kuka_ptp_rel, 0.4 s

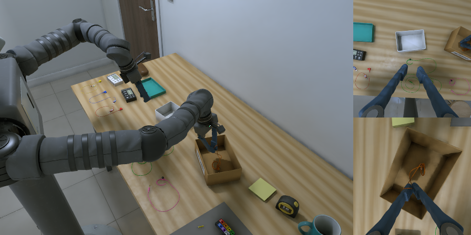R joints 84 17 -100 58 -129 90 -93, 707 -165 63, 18 -14 -97, -92 -36 -12, 0. L joints 94 35 -87 115 -139 111 -135, 521 110 224, 31 2 -95, 4 -100 0, 27. Camera 259 -847 917, 30 70 -64, 91 -42 -4

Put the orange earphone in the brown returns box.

R: PTP_REL {A1 -2.76, A2 -2.55, A3 0.26, A4 -4.29, A5 -0.27, A6 -2.74, A7 1.81}
